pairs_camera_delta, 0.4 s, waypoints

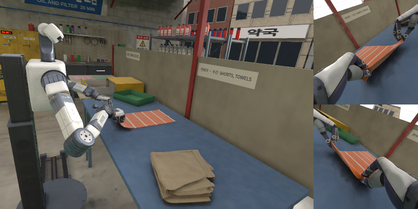R -272 111 1267, -1 70 71, 53 -60 60, 0, tips 15 38 125, 22 50 126, 5 53 127, -13 47 122, -28 49 109. L -387 41 1459, 36 93 10, -93 35 7, 0, tips 19 -42 126, 22 -56 127, 7 -48 126, -13 -47 121, -28 -49 109. Base. Camera 580, 8 -95 -30

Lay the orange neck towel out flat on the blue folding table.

R: position x=-41 y=+35 z=-11 rotation rx=-3.1 ry=-1.0 rz=+1.9 thumb thumb_x=+5 thumb_y=+40 thumb_z=-22 index index_x=-3 index_y=-22 index_z=-11 middle middle_x=+0 middle_y=-14 middle_z=-7 ring ring_x=+0 ring_y=+1 ring_z=+0 little little_x=+0 little_y=+0 little_z=+0 | L: position x=-43 y=+34 z=-9 rotation rx=-0.2 ry=-0.6 rz=+3.6 thumb thumb_x=+1 thumb_y=-43 thumb_z=-24 index index_x=-3 index_y=+26 index_z=-12 middle middle_x=-3 middle_y=+11 middle_z=-6 little little_x=+0 little_y=-1 little_z=+0 | base forward=+0 left=+0 turn_left=+0.0
